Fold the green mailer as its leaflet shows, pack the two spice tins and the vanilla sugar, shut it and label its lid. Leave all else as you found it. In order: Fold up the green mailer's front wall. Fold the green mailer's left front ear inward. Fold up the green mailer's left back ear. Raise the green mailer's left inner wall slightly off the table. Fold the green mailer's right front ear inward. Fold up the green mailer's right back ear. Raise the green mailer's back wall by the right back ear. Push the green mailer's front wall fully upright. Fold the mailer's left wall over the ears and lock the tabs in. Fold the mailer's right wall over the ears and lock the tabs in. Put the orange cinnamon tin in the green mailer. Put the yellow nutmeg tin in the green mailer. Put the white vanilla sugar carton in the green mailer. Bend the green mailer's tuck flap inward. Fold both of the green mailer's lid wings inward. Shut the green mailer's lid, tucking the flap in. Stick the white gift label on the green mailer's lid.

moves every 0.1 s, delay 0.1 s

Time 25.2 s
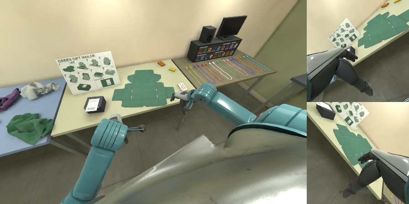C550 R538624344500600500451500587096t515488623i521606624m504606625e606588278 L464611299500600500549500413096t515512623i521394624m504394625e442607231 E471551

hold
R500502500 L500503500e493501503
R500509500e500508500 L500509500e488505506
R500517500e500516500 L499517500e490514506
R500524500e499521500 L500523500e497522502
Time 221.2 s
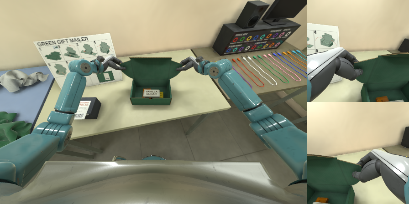C557 R537599372425564518522498598000t515540623i521553624m504555624e600584275 L458598372575564517521503402000t515457622i521446624m504443624e412592272 E500557

Ri498485493m500491496 Lt503479490
hold
hold
R501501498500502500500i502484493 L500500498500498500500
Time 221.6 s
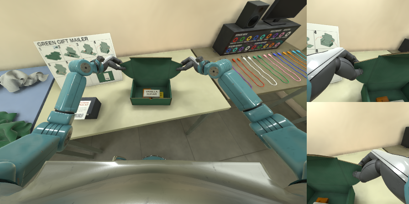C557 R536598372425564518522498598000t514541623i517553624m504555624e600584275 L458598372575564517521503402000t515458622i522447624m504444624e412592272 E500557

R500501495500506500500 L501501495500494499500
R499501492499509500500 L501501492500491499500
R499501491499511500500 L502500491500490500500
R498501491500511500500 L503500491499489500500
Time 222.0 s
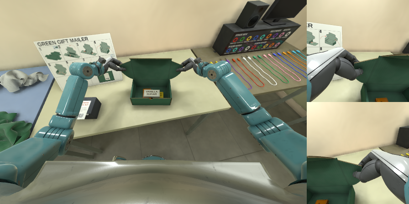C557 R536598370427564525531498595000t514541623i517552624m504554624e599586273 L458599370573564524529503404000t515458622i522447624m504444624e413595270 E500557

R497501491500511500500 L504500491499489500500
R495501491500510501500 L504501491500490499500
R494501492500510501500 L505501492500490499500t504478490m500509496
R493501492499510501500e487511494 L507500492500490500500
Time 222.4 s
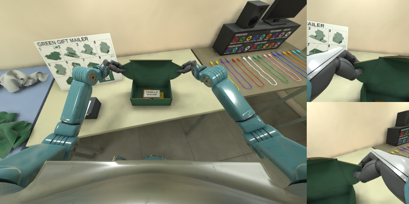C557 R536599367432564536545498589000t513541622i517552624m504555625e595592269 L458599367569563535544502410000t515458622i522447624m504443625e417599265 E500557

R492501492499510500500e485510496 L508500492500490500500
R490501492500510500500e483511496 L509501493500490499500
R489501492500510501500 L510501493500490499500e518507493
R489501493500510501500 L512501493500490499500e512505495
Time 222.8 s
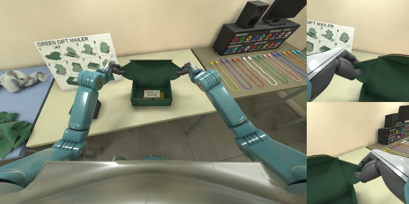C557 R535599364438564546558498581000t513541622i517553624m504554624e590596266 L459599365562563546558502418000t515457622i522446624m504443625e424603261 E500557

R488501494500510501500i503483492 L513500494500490499500e508503498
R489501496500507501500 L511500496500493499500e505501500
Rm501494497 Lt504479490i498518491
L505501500500500500500
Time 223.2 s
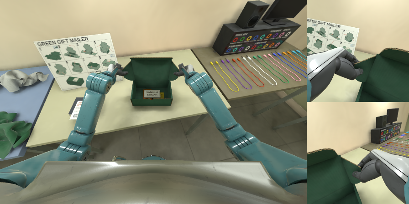C557 R532598362444563554568498573000t515541623i517553624m504552624e583600265 L462598363556563554568502426000t516457622i522445624m504445624e427605259 E500557

L504501500
hold
hold
R493501498499504500500 L506502498499497500500e502500501
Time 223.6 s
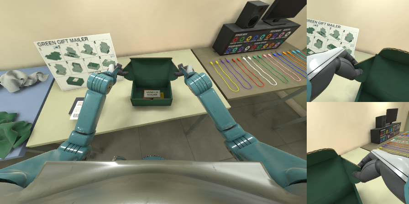C557 R532598362444563554568498573000t515541623i517553624m504552624e582600265 L462598363556563554568502427000t515458622i517446624m504446624e428605259 E500557

R490501496499508500500 L509502496499493500500e503500502
R487501496500509500500 L511502496499491499500e505499504
R487502497500509501500t502523489i502482491m500496498 L512503497499490499500e506499506
R487502497500509501500e482501504 L512503498499490500500e506498507
